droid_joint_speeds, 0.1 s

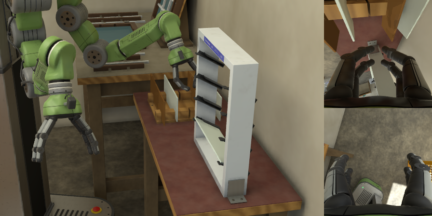R joints 56 -34 62 102 126 130 -145, 271 -532 943, 15 -42 -89, -79 -59 15, 126, tips 18 -74 147, 18 74 147, -18 74 147, -18 -74 147. L joints -2 -1 21 103 157 120 -17, 546 99 881, 39 -33 -86, 90 31 30, 15, tips 18 15 146, 18 -16 146, -18 -16 146, -18 15 147. Torso joints 687. Base. Camera 636 -1527 1557, -11 90 -43, 99 12 0

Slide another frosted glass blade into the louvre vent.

[0.00, 0.00, 0.00, 0.00, 0.00, 0.00, 0.00, 0.00, 0.000, 0.000, 0.000, 0.000, 0.000, 0.000, 0.000, 0.000, 0.000, 0.000, 0.000, 0.000, 0.58, 0.49, 0.02, -0.69, 0.02, 0.51, -0.68, 0.88, 0.000, 0.000, 0.000, 0.000, 0.000, 0.000, 0.000, 0.000, 0.000, 0.000, 0.000, 0.000, 0.000, 0.000, 0.000, 0.00]
